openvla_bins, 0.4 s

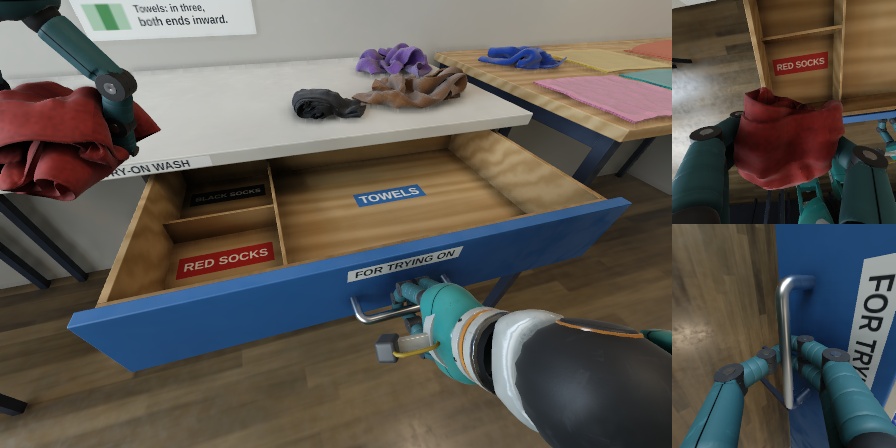R 97 117 367, -16 13 98, -19 -98 10, 0, tips 0 -4 143, 12 3 146, -12 4 146. L -228 -74 239, 0 73 68, 100 -5 6, 46, tips 0 36 145, 12 -27 147, -12 -27 146. Base. Head -14 43. Camera 1044, 0 -73 -68

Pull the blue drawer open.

131 133 122 128 128 128 0 128 128 128 128 128 128 128 128 128 128 128 128 128 128 128 91 128 128 128 128 128 128 128 128 128 128 128 128 128 128
